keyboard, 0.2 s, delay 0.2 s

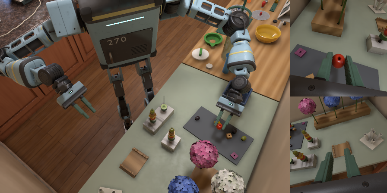R -269 680 434, 64 58 -51, -63 0 -78, 24. L 281 862 456, -49 54 -69, -81 1 58, 25. Base. Camera 972, -6 80 59, 100 7 0

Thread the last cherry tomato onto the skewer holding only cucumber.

L> a34 r16 w25 k3 e6 j1 x2
